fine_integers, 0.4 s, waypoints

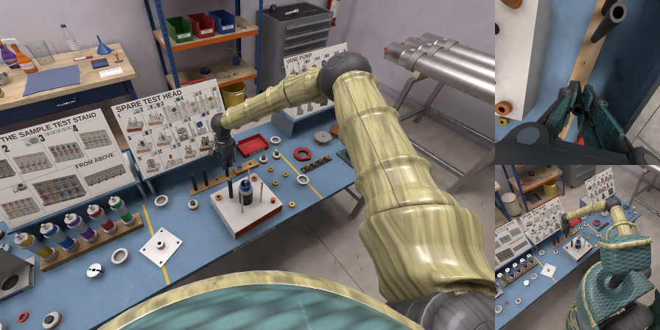R 845 -129 96, 0 -1 -100, 95 30 0, 12. Head -16 48. Camera 126 -23 885, 64 -19 -74, -28 -96 0
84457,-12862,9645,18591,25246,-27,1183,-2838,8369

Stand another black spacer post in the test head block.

83231,-13456,16140,16974,26403,-20,580,-2833,8370
